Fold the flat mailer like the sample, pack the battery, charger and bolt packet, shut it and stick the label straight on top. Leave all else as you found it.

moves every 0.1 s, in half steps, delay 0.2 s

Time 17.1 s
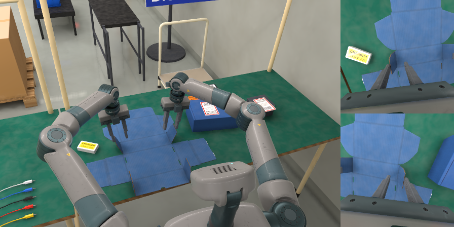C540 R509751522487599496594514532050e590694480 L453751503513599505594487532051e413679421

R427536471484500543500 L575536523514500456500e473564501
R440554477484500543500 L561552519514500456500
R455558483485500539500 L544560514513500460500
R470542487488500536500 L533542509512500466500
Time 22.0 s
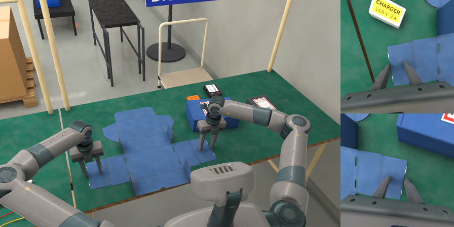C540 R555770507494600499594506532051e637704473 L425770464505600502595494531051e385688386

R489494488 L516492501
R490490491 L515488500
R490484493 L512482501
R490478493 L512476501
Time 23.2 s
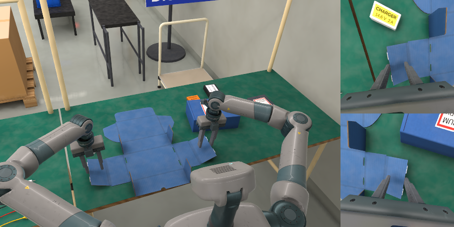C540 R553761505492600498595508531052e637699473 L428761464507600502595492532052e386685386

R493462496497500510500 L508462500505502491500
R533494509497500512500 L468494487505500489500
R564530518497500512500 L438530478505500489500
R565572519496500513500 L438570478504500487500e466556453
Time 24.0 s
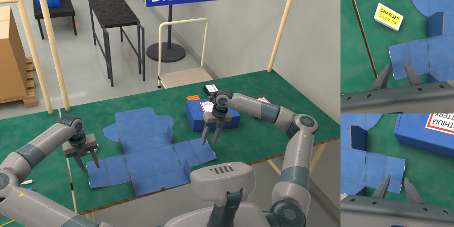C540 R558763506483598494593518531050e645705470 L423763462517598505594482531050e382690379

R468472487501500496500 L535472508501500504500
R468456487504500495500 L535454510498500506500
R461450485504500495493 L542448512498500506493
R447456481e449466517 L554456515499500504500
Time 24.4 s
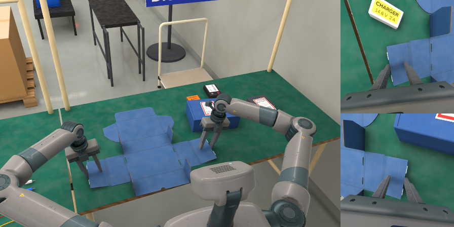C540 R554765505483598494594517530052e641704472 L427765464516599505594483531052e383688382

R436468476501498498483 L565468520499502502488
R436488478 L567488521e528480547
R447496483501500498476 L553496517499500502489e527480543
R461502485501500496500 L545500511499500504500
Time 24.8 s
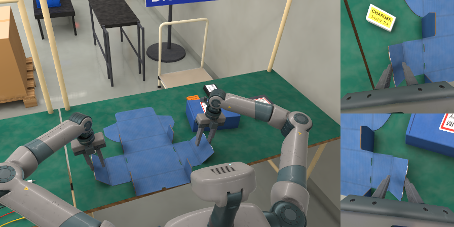C540 R549759503487599496594514531051e636700473 L432758465513599504594487531037e386685386

R471506486502500494477 L533506507498500506484
R488510492503500490500 L516510502497500510500
R501512498503500488490 L501512498497500512490
R508510500503500490500 L495510496497500510500
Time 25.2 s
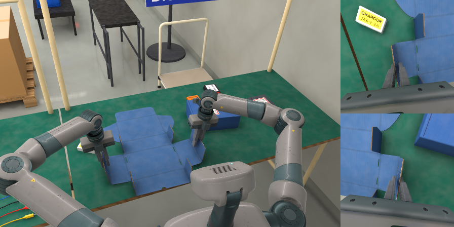C540 R541759501490599497594511531011e628698476 L440759468510599503595490531011e391681393

R502506499 L499504498
R502502499
R502496499 L499496498
R499480498 L502482499
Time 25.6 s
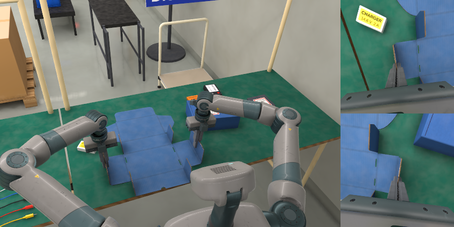C540 R542760501495600498595505531002e626697476 L439760468504600501595495531002e392680395

R493464496 L508464500
R485444494 L518444503
R476432489 L527432506
R465428486 L538428511e528462520
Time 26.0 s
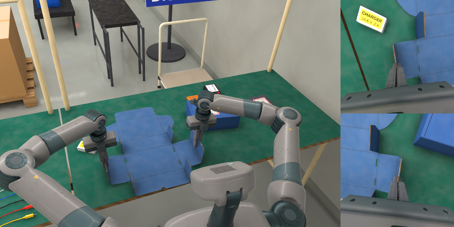C540 R542759501495600498595506531002e626696476 L439758468505600502595494531002e391680394

R455430483 L548430514e532460526
R446440478 L555438518
R442448477 L561448519
R440460479 L561460519
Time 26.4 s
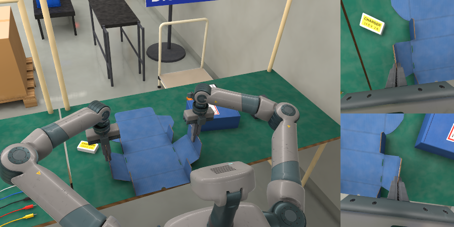C540 R537747500496600498595505531002e620689476 L444747469504600501595496531002e396673397

R445470480 L559470519
R461482485 L544482513
hold
hold
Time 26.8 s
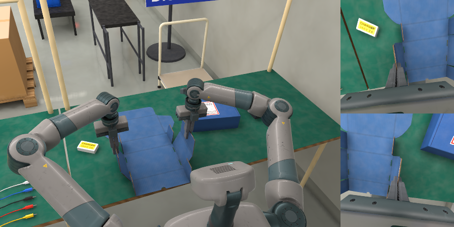C540 R529741497496600498595505531002e613686477 L452741472504600501595496531002e400670401

hold
hold
hold
R507494498500500500524 L501496498500500500524
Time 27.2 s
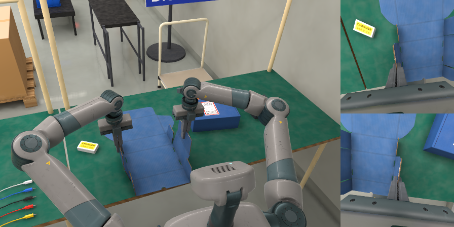C540 R526740496495600498595505531002e611686477 L455740473505600501595495531002e402669403

R515488500500500500531 L495488495500500500537
R522468502 L480452490
R527448506499500502509 L469414485502502501511e496472470
R529430506 L469404479502514501500e495468465
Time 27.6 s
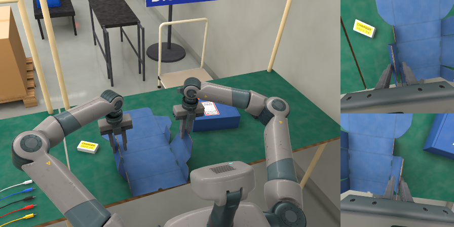C540 R526740496495600498595505531032e611685477 L455740473505600501595495531039e402669403

R527426506500500500515 L479418471501526502507
R508440500 L493452467501538502500
R484462491501500498512e473472494 L505478468503546505506
R457490484501500496500 L511496468503550505500
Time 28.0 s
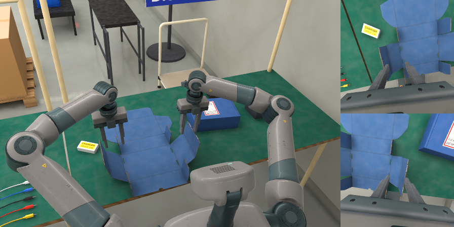C540 R531729497495600498595506531056e614680475 L450726469504600502597495524057e401664397

R440510477503500497511 L515502469503552505507
R433524473501500496500 L516504467503550505500
R431530472501500496512 L516506467502550507506
R431530472 L517506468502550507500e495504496
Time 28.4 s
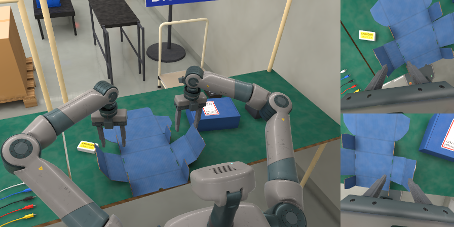C540 R525728495496600499595504531079e606678475 L452725465502600503600498497070e399665395

R429532472502500499512 L519508468502552507507e496504499
R429530472502500499500 L519506468503552505500e495504496
R429532472503500497511 L519506468501552504506e493506496
R431534472 L517506468501550504500
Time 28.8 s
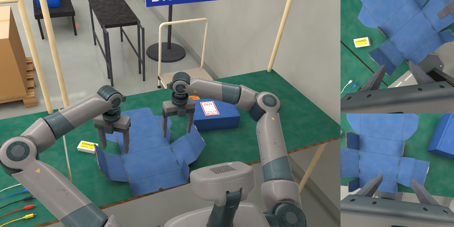C540 R513733491498600499595502531103e596679476 L454726460500600504595501470083e398666394

R435538473501500496506 L517506468501550504507
R444548478 L517506468503550505500
R455558481 L519506468503550505506
R472568488 L519506468503550505500
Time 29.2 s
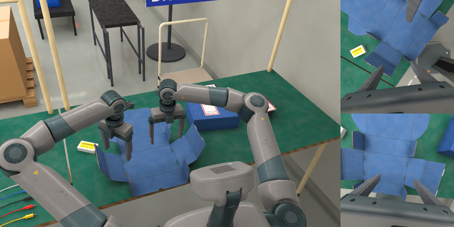C540 R504738487500600500595500531120e587680476 L456727456499600505585504448096e397666393

R486576492 L519506470503550505507
R497580497 L519506470503552505500
R501582498 L519508470503552505506e496508499
R501582498 L521514469503552505500e496508499
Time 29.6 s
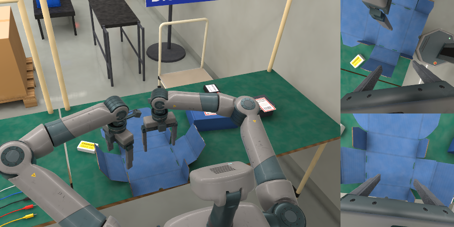C540 R497749485501600500595499531120e581687477 L459729451497600507565507424109e395668392

R503580497 L525524470501550504500
R502572499 L531554478501542504500
R502560499e496532505 L537584488501532504497
R502546499 L540614497
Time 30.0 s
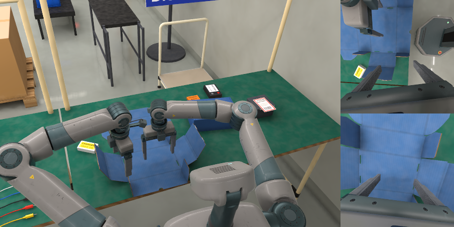C540 R497762485501600500595499531120e582695479 L462732446497600509541510409115e395670392

R502536499 L541626503500510500484e511554557
R502528499 L536624504e510552553
R502526499 L530608504
R502526499 L520574504
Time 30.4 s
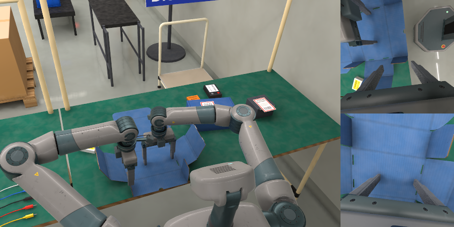C540 R497769485501600500595499531119e582697479 L467746446496599510531511406098e396675398

hold
hold
hold
hold
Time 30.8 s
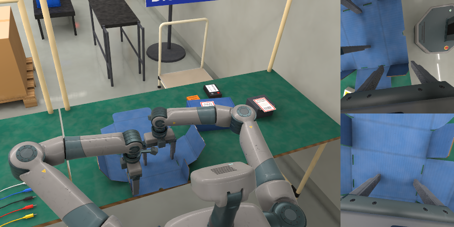C540 R497770485500600500595500531119e582698479 L471760446497599510530510405098e397681404

hold
hold
hold
L499500502
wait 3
L490498497500498500500
L481498495500498500492
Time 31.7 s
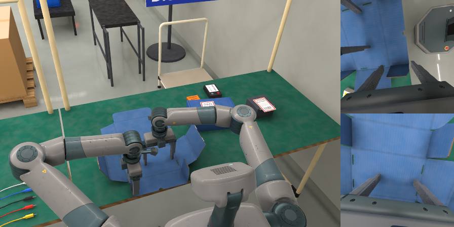C540 R497770485500600500595500531119e582698479 L471761446497599510530510405098e397682404

L480494498
L484490506
L490480514
L493470519
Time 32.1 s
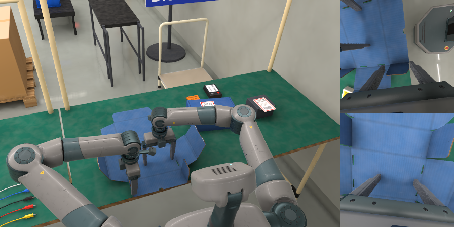C540 R497770485500600500595500531119e582698479 L469761446497599510531510406090e395682402

L493458525
L490450535
L486448548
L482450557
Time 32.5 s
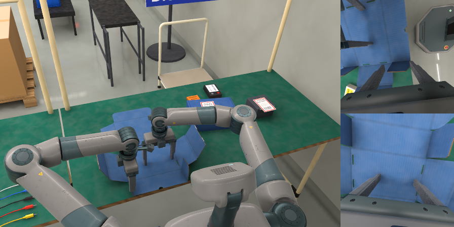C540 R497770485500600500595500531119e582698479 L467756448497600509531510406091e395680401

L478456569
L476464576e517488515
L475476580e517492519
L475488582
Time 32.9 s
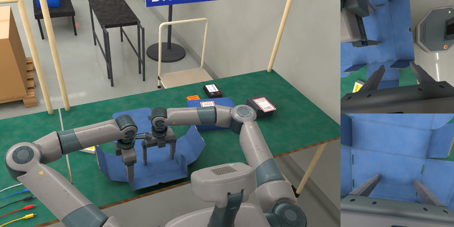C540 R497770485500600500595500531119e582698479 L465749455498600508531509405091e397678402

L473500580
L474510578
L475522572
L478524571504500501505
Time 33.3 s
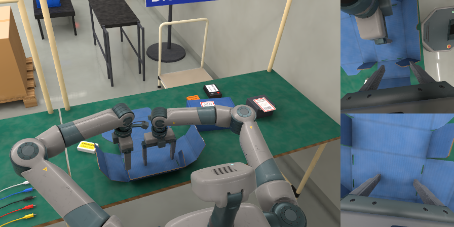C540 R497770485500600500595500531119e582698479 L461746468498600509531509405090e400678406

L481492567507500504500
L481458567509500505520e524480519
L476446587e532478526
L468462605508500502515e539490538
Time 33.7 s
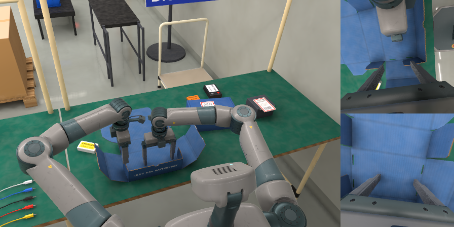C540 R497770485500600500595500531119e582698479 L457748478497600509531510406096e401681410

L463496614502500501500e545512554
L465528609e542528558
L475568574498500499500e528546549
L488600536496500499500e510556532
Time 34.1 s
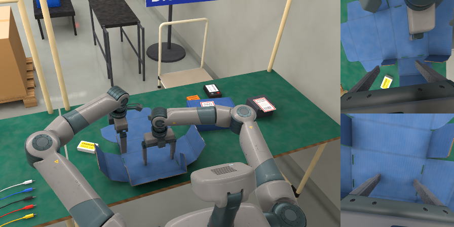C540 R497770485500600500595500531119e582698479 L452742495496599512531513406128e409679417

L499614502494500498500e497556518
L507604481494500498500
L507572481
hold
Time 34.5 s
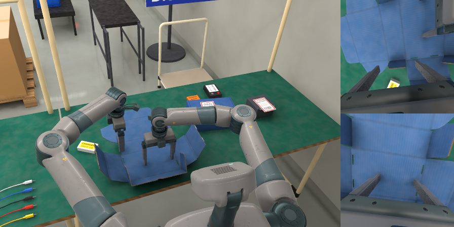C540 R497770485500600500595500531119e582698479 L450754501497599510531511406128e410686421

hold
hold
L502500499
hold
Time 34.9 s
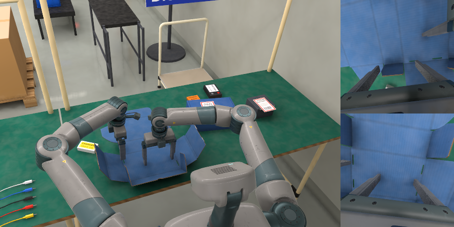C540 R497770485500600500595500531119e582698479 L451763499497600509531509405128e408690421

hold
L503496490
L507492481
L508480477
L508468477
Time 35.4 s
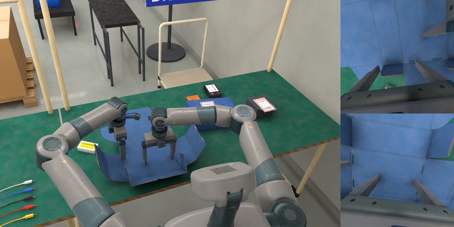C540 R497770485500600500595500531119e582698479 L451763498497600509531509405128e408690421

L510456474498500499500
L512450464494500498500
L516446452488500497500
L520444443485500496500
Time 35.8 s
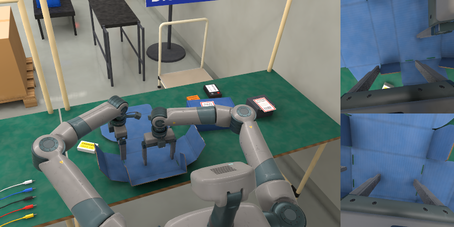C540 R497770485500600500595500531119e582698479 L452757494497600509531509405128e407686418

L523448434479500492500e501474490
L525454426476500491500e502476492
L527464420468500489500
L527470418463500490500
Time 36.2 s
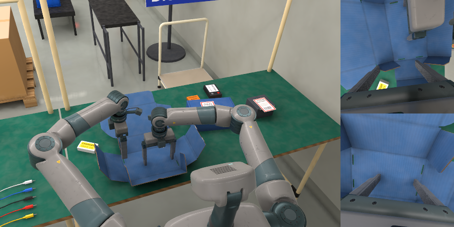C540 R497770485500600500595500531119e582698479 L455748485500600501531501405128e406682415

L527482420462500489500
L526494424463500490500
L525510428472500490500
L523524434e488514492
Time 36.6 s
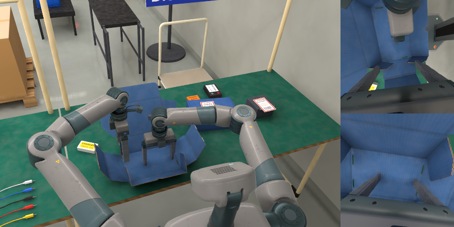C540 R497770485500600500595500531119e582698479 L459744474505599484531483406128e406681415

L517534453500500500500
L511538476515500506500
L504528501521500508500
L497514518519502505500
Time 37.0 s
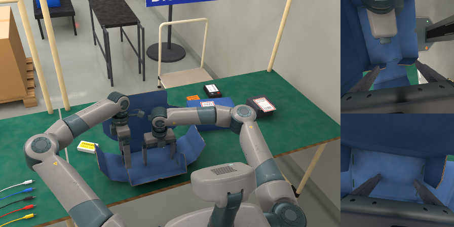C540 R497770485500600500595500531119e582698479 L462746466506598481531480407127e405681413

L493504531515502504500
L490500537513502504500
L489502540512500503500
L489506538513500504500
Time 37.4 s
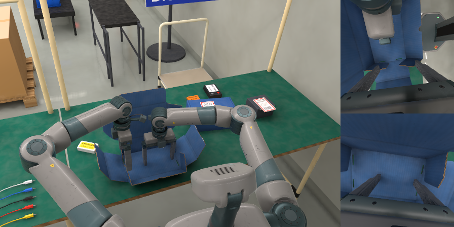C540 R497770485500600500595500531119e582698479 L461747468502600493531492405128e403680411

L494514529
L499522516508500502486
L502528509
L501532502504500501469
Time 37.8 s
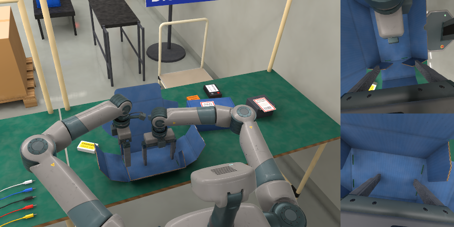C540 R497770485500600500595500531119e582698479 L460746473500600498532498405128e403680411

L502536501e496512501
L502534501502500499475e494510498
L501538498
L500532500502500499474
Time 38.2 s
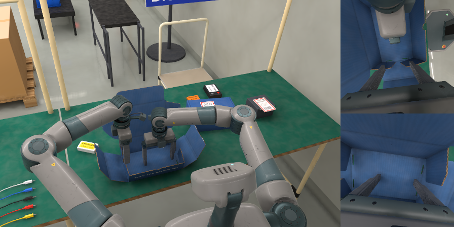C540 R497770485500600500595500531119e582698479 L460748474500600499531499405075e403681412

L500536500
L500526500502500501473
L500530500
L502522501
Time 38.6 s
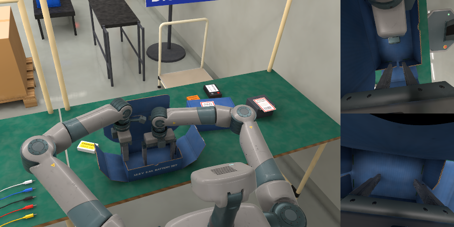C540 R497770485500600500595500531119e582698479 L460751474500600500532500405022e403682411

L502522501
hold
hold
L500520500
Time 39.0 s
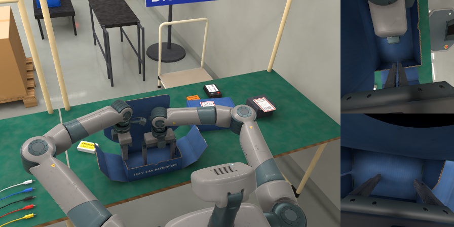C540 R497770485500600501595500531119e582698479 L460753474500600501532501405007e402682412

R501524498
R495490496
R486444492501498498473
R482398491
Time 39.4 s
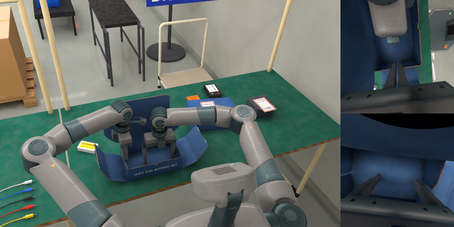C540 R497770485500600500595500531119e582698479 L460753474500600501532501405007e402682412

R486358492501498498460
R495346496501500498473
R504346501500500500461
R528358512503500503500
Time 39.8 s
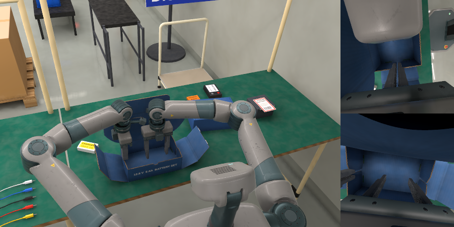C540 R495752484501600501595499532065e579688477 L460753474500600501532501405006e402682411

R556376524509500507490e558432487
R589412540513502512500e605454496
R613446549515502515492e637476501
R629476557517502515500
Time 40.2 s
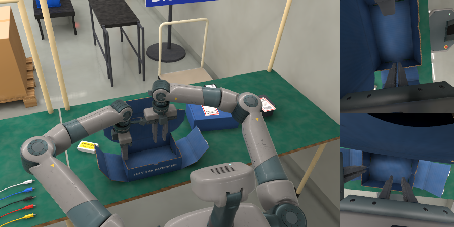C540 R501732487498600504595501531030e586677475 L460753474500600501532501405006e402682411

R637490560518502516491
R638496562520502516500
R638498562520502518494
R638500562518502518500
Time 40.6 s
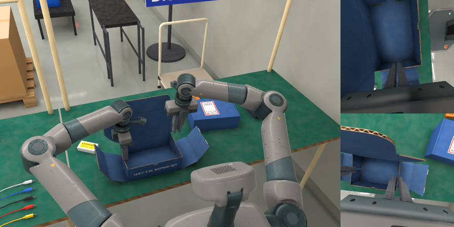C540 R521728496489598514595506531013e611678474 L460753474500600501532501405006e402682411

R637502560518502518495e656538463
R624522554516502517500
R607550547513502520500
R576590532507500521500
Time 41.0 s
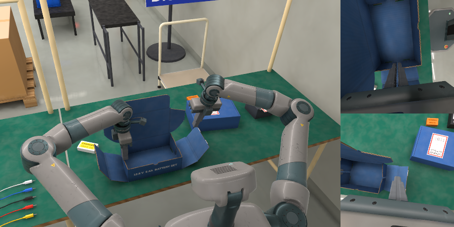C540 R543729506479595524594513531000e637684469 L460753474500600501532501405006e402682411

R546620519500500521500
R519638507496500522500
R500644500493500523500e544590485
R464630488492500523500
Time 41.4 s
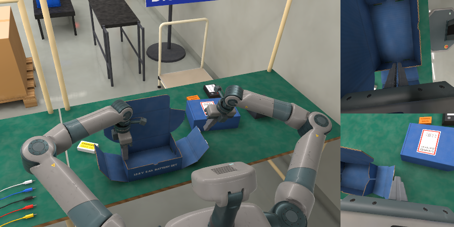C540 R552742510470592526593521531000e650694466 L460753474500600501532501405006e402682411

R430606476491500524500
R427570473495500519500
R447538481
R476514491498500506500
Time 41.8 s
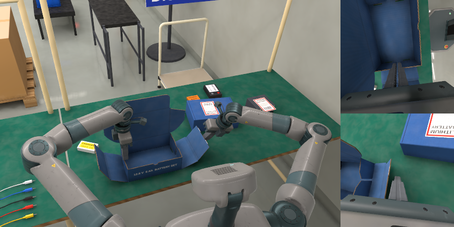C540 R547762508459588522589534530000e655707464 L460753474500600501532501405006e402683411

hold
hold
hold
hold
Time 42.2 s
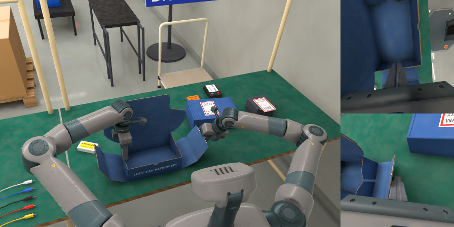C540 R542765507455587521588538529000e653710466 L460753474500600501532501405006e402683411

hold
R498500499
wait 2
R482492497499502504500
R468482495500502508510
R463468498499502512500
R470458504499502516530
R473452509498502520500
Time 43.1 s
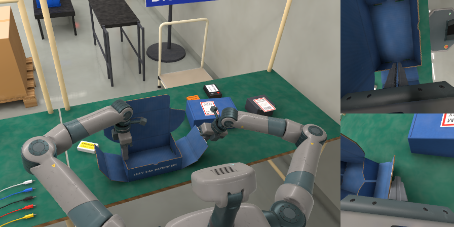C540 R541764506454586521587539529000e652711466 L460753474500600501532501405007e402683411

R470450510498504522540
R458452509497504526516
R448454506497504526513
R435460500497502524500
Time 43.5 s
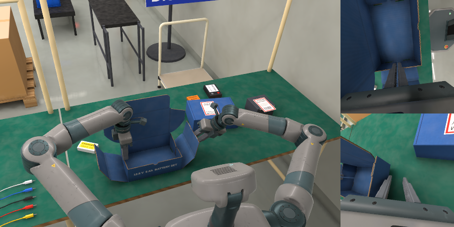C540 R535757508445581521583549527046e652711466 L460753474500600501532501405006e402683411

R426462496500504523500
R417470491503506518500e458502523
R413474486508510515500e451498526
R418482483512510510500e447494527
